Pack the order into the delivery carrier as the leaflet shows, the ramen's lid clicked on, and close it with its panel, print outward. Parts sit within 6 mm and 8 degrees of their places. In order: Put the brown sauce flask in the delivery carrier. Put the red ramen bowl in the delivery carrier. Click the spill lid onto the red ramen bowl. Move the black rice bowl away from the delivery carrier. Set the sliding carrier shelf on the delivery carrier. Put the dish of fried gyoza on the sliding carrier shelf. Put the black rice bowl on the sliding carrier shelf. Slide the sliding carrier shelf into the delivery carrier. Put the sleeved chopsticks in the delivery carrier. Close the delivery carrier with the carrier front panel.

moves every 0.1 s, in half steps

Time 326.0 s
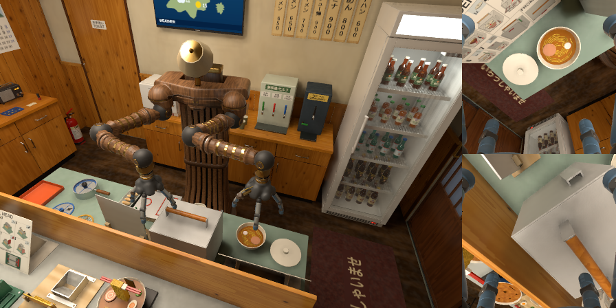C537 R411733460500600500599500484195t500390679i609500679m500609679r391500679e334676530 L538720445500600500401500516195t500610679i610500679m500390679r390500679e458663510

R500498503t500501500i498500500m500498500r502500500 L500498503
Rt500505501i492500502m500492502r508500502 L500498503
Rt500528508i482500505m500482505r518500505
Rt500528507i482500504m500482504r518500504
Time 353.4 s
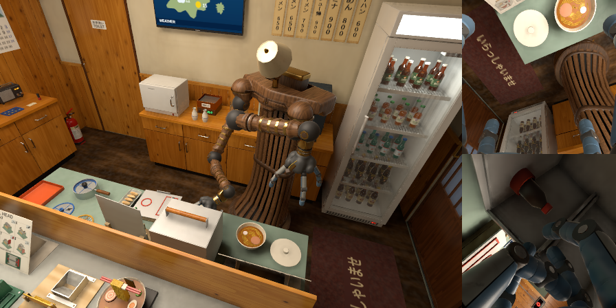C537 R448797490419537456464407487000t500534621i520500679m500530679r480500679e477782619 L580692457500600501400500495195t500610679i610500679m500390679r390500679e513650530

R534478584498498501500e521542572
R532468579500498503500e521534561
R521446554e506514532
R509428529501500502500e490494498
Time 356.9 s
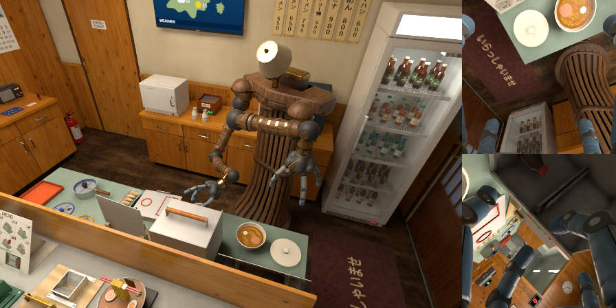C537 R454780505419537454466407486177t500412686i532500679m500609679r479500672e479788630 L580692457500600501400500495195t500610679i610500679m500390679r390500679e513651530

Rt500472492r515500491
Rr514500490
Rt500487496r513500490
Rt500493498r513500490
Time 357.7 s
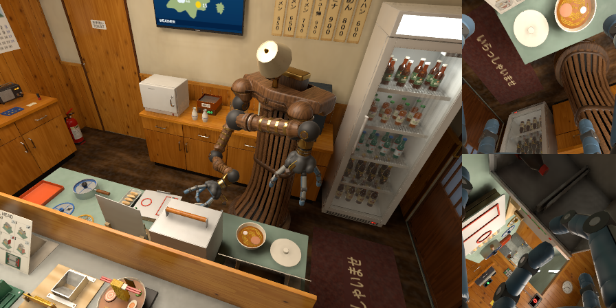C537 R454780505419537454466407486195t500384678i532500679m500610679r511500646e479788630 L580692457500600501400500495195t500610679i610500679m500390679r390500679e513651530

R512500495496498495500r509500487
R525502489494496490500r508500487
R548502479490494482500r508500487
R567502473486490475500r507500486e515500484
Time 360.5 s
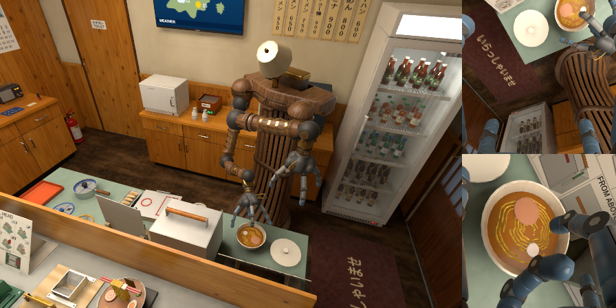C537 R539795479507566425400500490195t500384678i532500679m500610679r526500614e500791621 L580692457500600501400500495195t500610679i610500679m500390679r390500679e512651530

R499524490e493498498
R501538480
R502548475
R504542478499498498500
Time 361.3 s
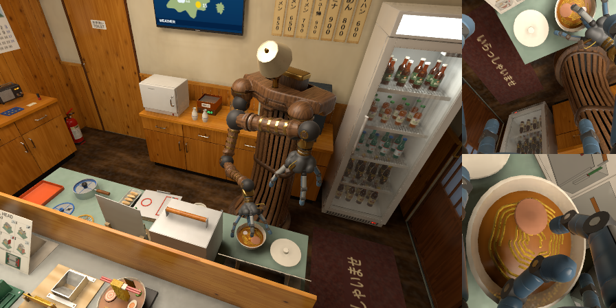C537 R539808472508567426401500490195t500384678i532500679m500610679r527500611e500790619 L580692457500600501400500495195t500610679i610500679m500390679r390500679e512651530

Rr497500505
Rr496500507
Rr495500507
Rt500505500m500499499
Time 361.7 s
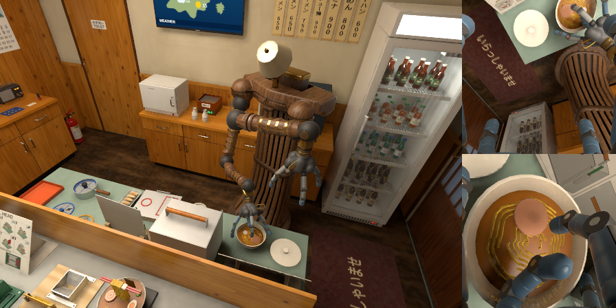C537 R539808472508567426401500490195t500385678i532500679m500610679r524500616e500790618 L580692457500600501400500495195t500610679i610500679m500390679r390500679e512651530

Rt500507502m500487504r499500504
Rt500510502m500482505r502500497
Rt500513502m500482504r504500493
Rt500511501m500483503r504500491
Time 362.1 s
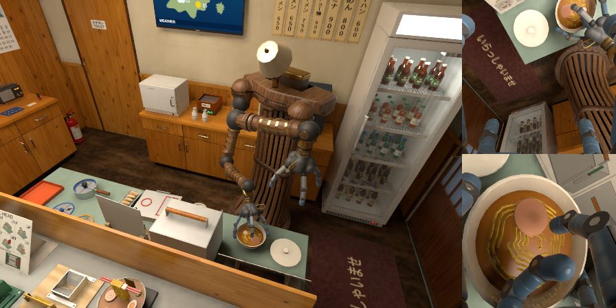C537 R539809472508567426401500490172t500400681i532500679m500592683r527500611e500790618 L580692457500600501400500495195t500610679i610500679m500390679r390500679e512651530

Rt500512501m500486502r502500494
Rt500514500m501482502r499500499
Rt500517501m501482502r496500506
Rt500522501r495500509
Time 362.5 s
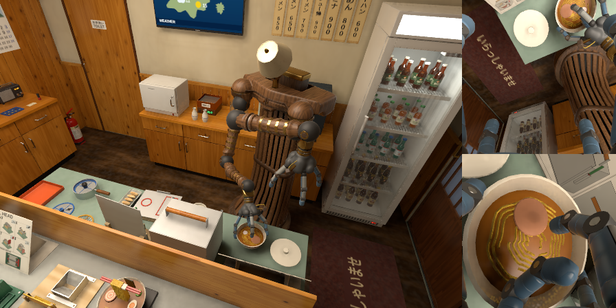C537 R539809472508567426401500490166t500405679i532500679m500590684r527500609e500790619 L580692457500600501400500495195t500610679i610500679m500390679r390500679e512651530

R501498504t500529501r495499511
Rt500533501m501481502r495499512
Rt500533500r496498511
hold
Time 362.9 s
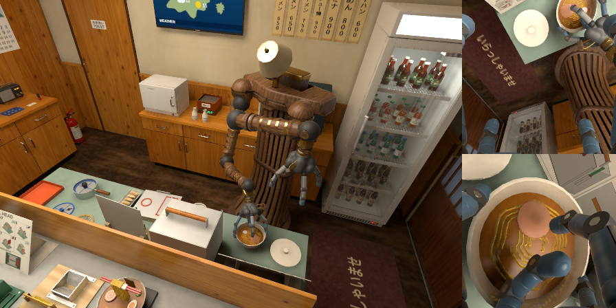C537 R540808472508567426401501490164t500413680i532500679m497596682r524500619e500790618 L580692457500600501400500494195t500610679i610500679m500390679r390500679e512651530

hold
R496496501
R496488501
R496464501
R496438501t500512499r503501490e484486482
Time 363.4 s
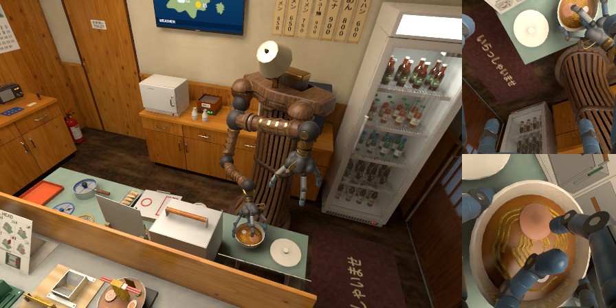C537 R539806472508567426401501490164t500417680i532500679m495601681r523499622e500790618 L580692456500600501400500495195t500610679i610500679m500390679r390500679e512651530

R500434503t500516497r504502486e482484479
R501446507t500519497r504503486
R502468506t500526497r503502487
Rt500532497r502501494
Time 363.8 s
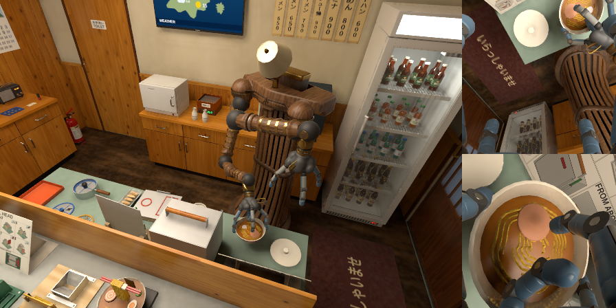C537 R539796472508566425401500490163t500417678i532500679m496600681r527502606e498788615 L580692457500600501400500495195t500610679i610500679m500390679r390500679e512651530

Rr500499503
hold
R500492506
R493490517
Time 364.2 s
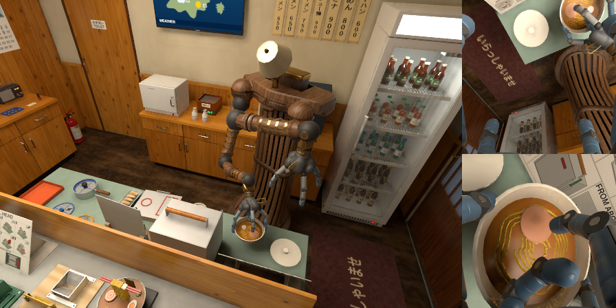C537 R539796472508566425401500490163t500422678i532500679m496605680r528501608e498788615 L580692457500600501400500495195t500610679i610500679m500390679r390500679e512651530

R488490532498498501500
R475488554
R463484570501496502500
R450484576501496502500
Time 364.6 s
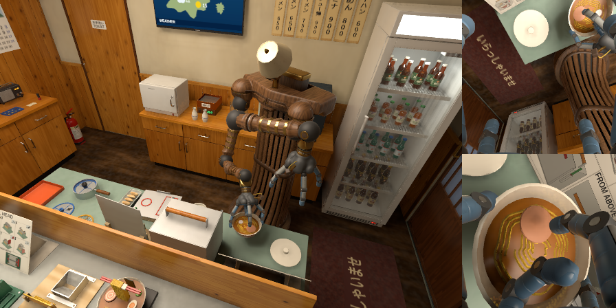C537 R534795482509566426401500488163t500422678i532500679m496605679r528501608e499793625 L580692457500600501400500495195t500610679i610500679m500390679r390500679e512651530

R441486573501496502500e507522563
R435488565501496502500e506518556
R429488559503496503500e508516546
R424492550e505512536
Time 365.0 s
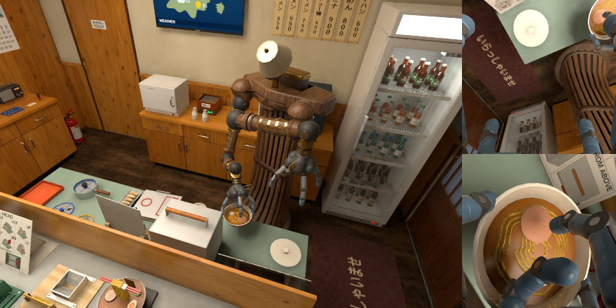C537 R520793496511566426401499484163t500422678i532500679m496605679r528501608e503798638 L580692457500600501400500495195t500610679i610500679m500390679r390500679e512651530

R418492543501498502500e498506528
R414492535e490502522
R411492532501498502500
R412492530501498502500
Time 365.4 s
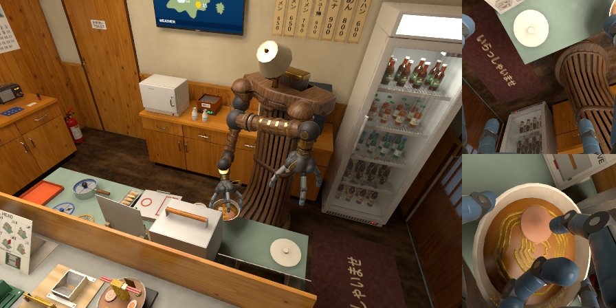C537 R501792503512567427402499483163t500422678i532500679m496605679r528501608e502799644 L580692457500600501400500495195t500610679i610500679m500390679r390500679e513650530

R412490527501498502500
R412490527
R415492521
R435496493
